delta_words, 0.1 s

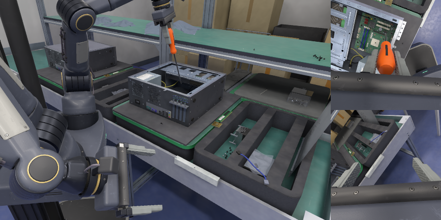R -23 365 343, 78 47 41, 15 50 -85, 110. L 23 181 920, 27 96 4, -38 14 -91, 32. Camera 672, 1 49 87, 100 -2 0

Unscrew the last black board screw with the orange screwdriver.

R right 0 L left 9 up 2 near 45 tipaway 1 cw 7 tipleft 4 close 32
